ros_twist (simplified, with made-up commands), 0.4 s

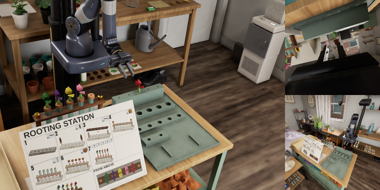R 453 94 128, 93 1 -37, -1 100 -1, 30. Base. Camera 1667 -666 1019, -67 47 -58, 52 85 8

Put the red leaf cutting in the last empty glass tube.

twist: {linear: {x: 0.074, y: 0.030, z: -0.054}, angular: {x: 0.00, y: 0.00, z: 0.00}}
gripper: {position: 0.030}
cmd_vel: {linear: {x: 0.000, y: 0.000}, angular: {z: 0.000}}
